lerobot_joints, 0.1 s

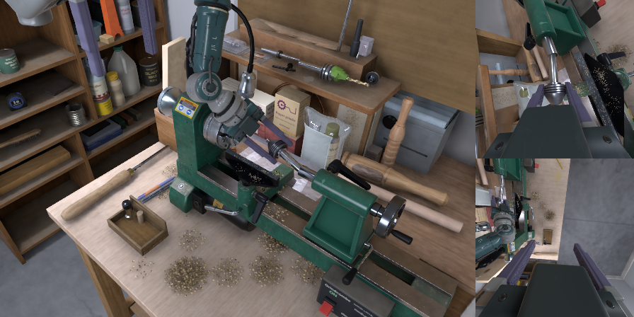R joints 87 4 -78 92 87 -102 88, 293 26 594, 0 0 -100, 0 -100 0, 80. L joints 52 29 -122 68 14 -61 73, 378 313 290, 52 47 -71, -24 -72 -65, 42. Torso joints 987. Camera 739 -247 830, -50 57 -65, 76 66 0
{"right_j1.pos": 86.7, "right_j2.pos": 3.8, "right_j3.pos": -78.1, "right_j4.pos": 92.4, "right_j5.pos": 87.1, "right_j6.pos": -101.8, "right_j7.pos": 88.0, "right_grip.pos": 100, "left_j1.pos": 52.0, "left_j2.pos": 29.3, "left_j3.pos": -121.6, "left_j4.pos": 67.5, "left_j5.pos": 13.7, "left_j6.pos": -60.8, "left_j7.pos": 72.9, "left_grip.pos": 52, "t1.pos": 987.0}

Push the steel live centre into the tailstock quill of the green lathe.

{"right_j1.pos": 86.7, "right_j2.pos": 3.8, "right_j3.pos": -78.1, "right_j4.pos": 92.3, "right_j5.pos": 87.0, "right_j6.pos": -101.8, "right_j7.pos": 87.9, "right_grip.pos": 100, "left_j1.pos": 50.0, "left_j2.pos": 28.3, "left_j3.pos": -119.1, "left_j4.pos": 65.3, "left_j5.pos": 11.8, "left_j6.pos": -61.1, "left_j7.pos": 78.8, "left_grip.pos": 40, "t1.pos": 987.1}
